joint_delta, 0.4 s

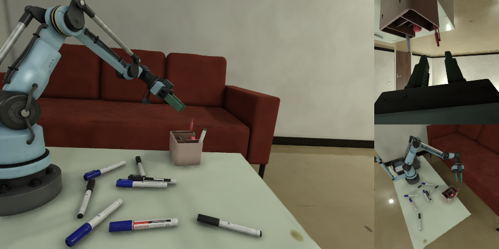R joints -61 34 118 -55 87 79, 384 326 177, 74 -36 -57, 35 93 -14, 33. Camera 336 -458 320, 10 96 -26, 99 -8 7

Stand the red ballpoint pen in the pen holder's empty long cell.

R495489481495504504561
